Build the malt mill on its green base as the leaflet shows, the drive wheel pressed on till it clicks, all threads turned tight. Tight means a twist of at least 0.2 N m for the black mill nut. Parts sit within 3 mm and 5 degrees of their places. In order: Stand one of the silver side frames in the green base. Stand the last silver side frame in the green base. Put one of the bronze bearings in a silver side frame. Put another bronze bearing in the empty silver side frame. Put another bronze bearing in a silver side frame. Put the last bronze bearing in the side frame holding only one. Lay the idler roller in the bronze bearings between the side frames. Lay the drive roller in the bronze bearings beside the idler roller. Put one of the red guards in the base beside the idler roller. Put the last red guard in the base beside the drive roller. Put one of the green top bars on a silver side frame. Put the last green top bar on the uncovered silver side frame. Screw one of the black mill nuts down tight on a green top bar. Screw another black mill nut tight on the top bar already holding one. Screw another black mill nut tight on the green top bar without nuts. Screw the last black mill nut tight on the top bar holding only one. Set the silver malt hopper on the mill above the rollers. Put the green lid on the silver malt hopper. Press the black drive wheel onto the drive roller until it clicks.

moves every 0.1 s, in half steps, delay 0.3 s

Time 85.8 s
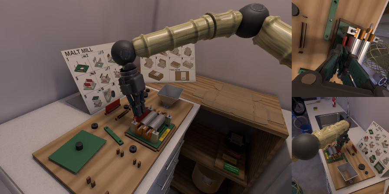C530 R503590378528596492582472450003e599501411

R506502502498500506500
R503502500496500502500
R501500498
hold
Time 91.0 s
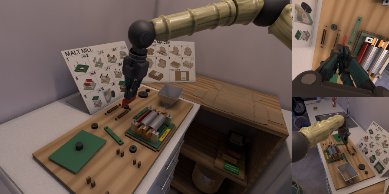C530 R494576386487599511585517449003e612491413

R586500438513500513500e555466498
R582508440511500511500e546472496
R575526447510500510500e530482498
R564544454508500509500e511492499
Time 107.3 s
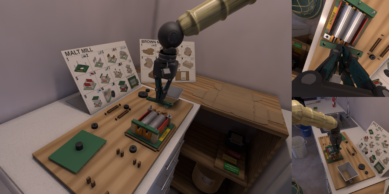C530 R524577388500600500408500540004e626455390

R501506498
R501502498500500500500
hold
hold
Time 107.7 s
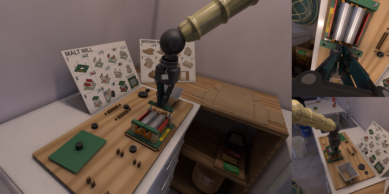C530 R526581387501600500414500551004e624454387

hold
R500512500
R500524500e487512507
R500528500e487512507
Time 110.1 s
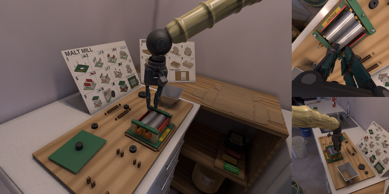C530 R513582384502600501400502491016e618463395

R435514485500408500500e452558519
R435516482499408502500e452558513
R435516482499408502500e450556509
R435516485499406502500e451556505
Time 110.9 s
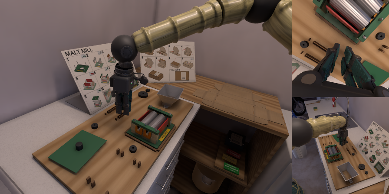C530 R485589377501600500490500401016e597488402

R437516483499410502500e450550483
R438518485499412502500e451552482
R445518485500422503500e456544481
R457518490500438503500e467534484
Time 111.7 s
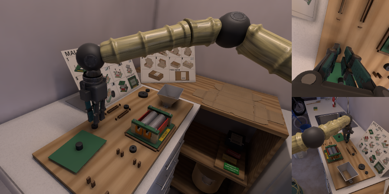C530 R461595370501600499587499452016e576510396

R498502499
hold
hold
hold
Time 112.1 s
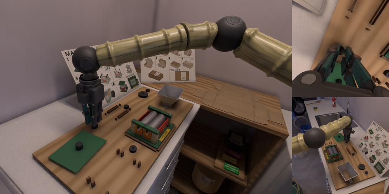C530 R459598370501600500593499465016e573513395

hold
R500502500499500502526
R500508500
R500516500
R501522498
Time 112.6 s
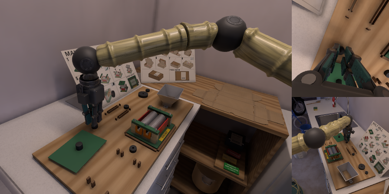C530 R459598370501600500593499464016e573513395

R501522498
R500518500
R500512500
hold
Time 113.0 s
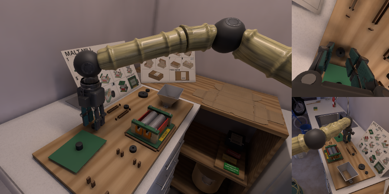C530 R459602370501600499593499464042e573515395

hold
hold
R500500500502500501460
R500500500502500501460
R501500498500500500460
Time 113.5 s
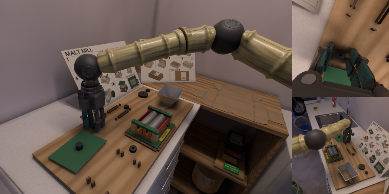C530 R459604370500600499593499464042e573516395

hold
hold
hold
R502488501500498500500
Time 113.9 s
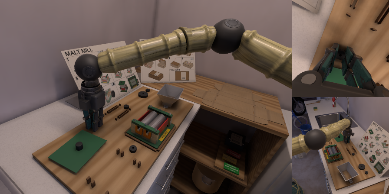C530 R459604370500600499593500464020e573515395

R504466501500494500500
R525446507500474500500e528476519
R556440516500444500500e557474544
R582446528500422500500e577476560
R591460533498410499500e585486564
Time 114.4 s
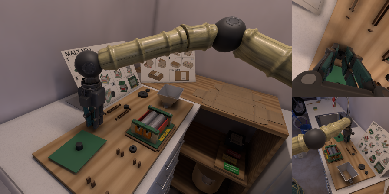C530 R460600370500600499595500468019e574514396

R591470533500406497500e583498563
R592478532500406497500e586500559
R592478532500406497500e588502556
R595478531500406497500e588510553
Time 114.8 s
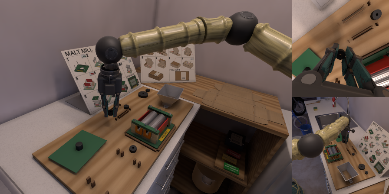C530 R477589376500600500597500526019e589509407

R592482532498406499500e589510549
R588486531498410499500e586510542
R579488526501420498500e578512536
R564492519501434498500e562514528
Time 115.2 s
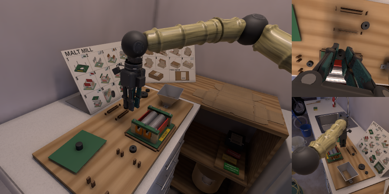C530 R496585383500600500558500582019e607509420

R545498515500452497500
R528506509500470497500
R515506504498484499500
R507504501
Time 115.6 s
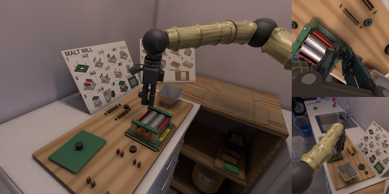C530 R512582389500600501507499600019e624512428

R503502500500498500500
hold
hold
hold
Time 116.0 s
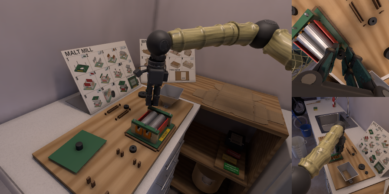C530 R515583390501600500496500600019e628513429

R498504499
R498510499
R500512497
R500512497502508501500
R500506500502544501500e498500499
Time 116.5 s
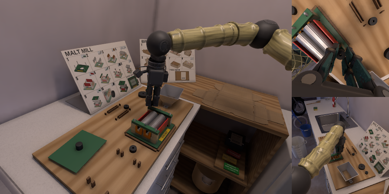C530 R515584390501600500496500600019e628513429

R498502499500584500500
R498502499500604500500e499484494
R498502499500608500500
R498502499500606500500e498482493
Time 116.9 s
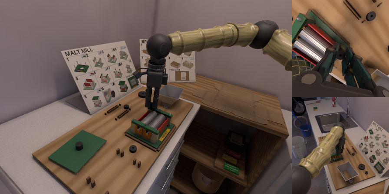C530 R515586390500600500518500598019e627514429

R498502499502606501500
R498502499502608501500e498482493
R498502499500608500500
R498500499500608500500e497478490
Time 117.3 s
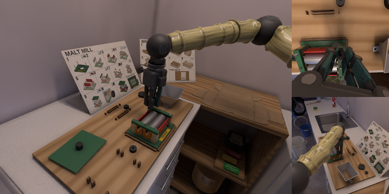C530 R515586390500600500576500565019e627509428

R498500499502606501500
R498500499502606501500e497478490
R500500497500608500500
R500500497500608500500e497474488
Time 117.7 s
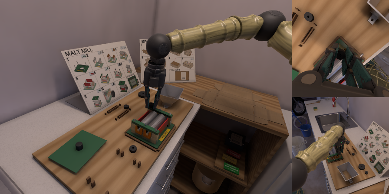C530 R514586390500600500598500481019e627505426

R500500497503608500500e495474486
R500500497500608500500
R500500497500608500500e495470483
R500500497502608501500
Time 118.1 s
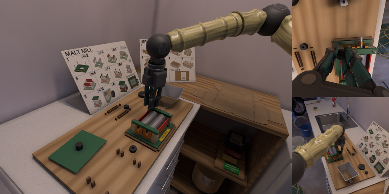C530 R514586390500600500555500416019e626499424

R500500497500606500500e494470482
R500500497500606500500
R500500497500606500500e492466478
R500500497500608500500e490466477
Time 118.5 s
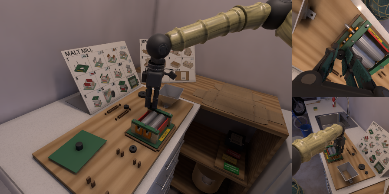C530 R514586390500600500488500401019e626493420

R500500497500610500500e490464474
R500500497500612500500e489460469
R500500497500612500500e489458466
R500500497500614500500e486458463
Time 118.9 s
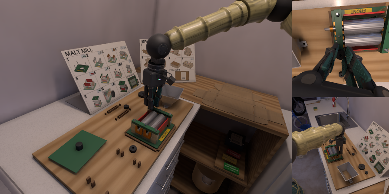C530 R515586390500600500421500438019e624486416

R498500496502614501500e484454459
R498500496502612501500
R498500496500612500500e479452448
R498500496500604500500e480458451
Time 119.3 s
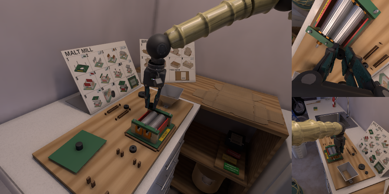C530 R515586390501600500402501517019e622477408

R498500496502566501500
hold
R498500496500504500500
hold
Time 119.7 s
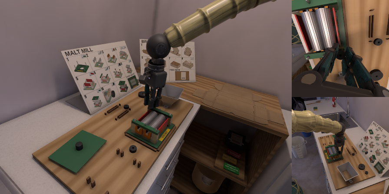C530 R515586390501600500450500587019e618467398

hold
R498500496500452500512e512524527
R498500496500406500500e520544549
R498500499500386500500
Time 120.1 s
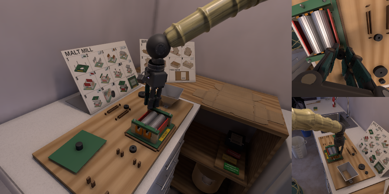C530 R515586390501600500455500589019e617465396

R500500500500386500500e519548550
R501500498500388500500
R500500500500388500500e517548544
R500500500498388499500
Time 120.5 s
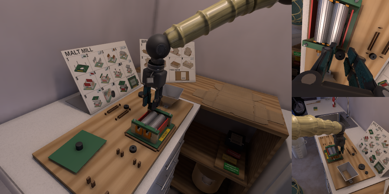C530 R514586390501600501410500543031e620472403

R500500500498388499500e511546534
R498498499500388500500e511544531
R500500500500392500500
R500500500500392500500e507536523
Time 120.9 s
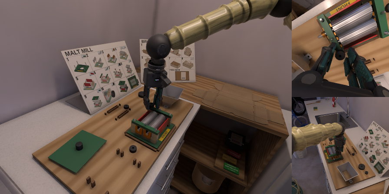C530 R515586390501600500407501463031e623482413

R498500499500392500500
R501502498500392500500e504536521
R500500497500394500500
R501500498501394498500e504534518
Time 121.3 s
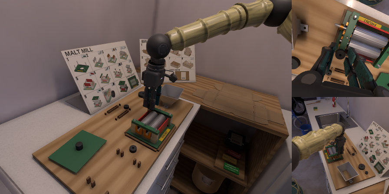C530 R514586390500600500454501411031e625490418

R500498500500394500500
R500500500498394499500e503530515
R500500500500392500500
R500502497500392500500e501528511
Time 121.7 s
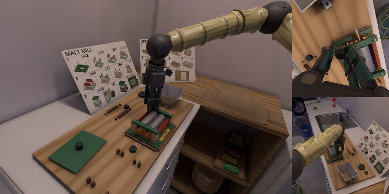C530 R515586390500600501540501408031e626497422

R500500497500392500500
R500500500500394500500e501526511
R500498500500394500500
R500500500500392500500e500526510
